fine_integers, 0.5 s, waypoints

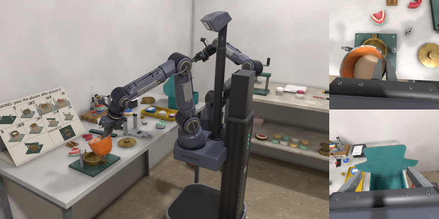R 273 -280 334, 82 0 -57, 0 -100 0, 110. L 286 584 129, 42 6 -91, -5 -99 -9, 8. Base. Camera -522 1384 677, 49 -80 -35, -85 -52 -1
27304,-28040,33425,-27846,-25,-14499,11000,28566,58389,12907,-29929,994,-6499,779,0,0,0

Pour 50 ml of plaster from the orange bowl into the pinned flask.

27343,-28028,33416,-27848,-22,-14490,11000,28977,58496,12599,-30548,1153,-2372,0,-14,6,-2
